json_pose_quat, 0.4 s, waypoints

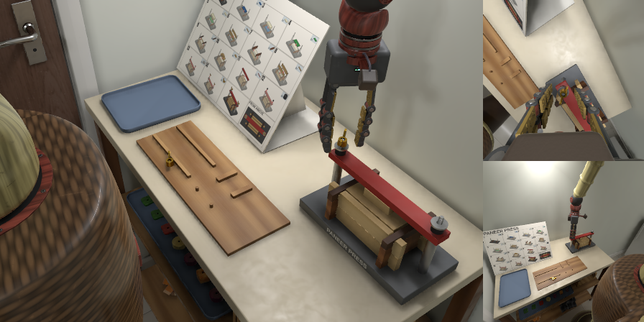R 607 72 164, 0 0 -100, 93 -36 0, 48. Camera 140 -510 732, 32 69 -66, 91 -42 0
{"arm": {"position": [0.607, 0.072, 0.164], "rotation": [0.001, -0.823, -0.568, 0.002], "gripper": 0.048}}

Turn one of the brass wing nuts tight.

{"arm": {"position": [0.607, 0.073, 0.164], "rotation": [0.000, -0.502, -0.865, 0.000]}}
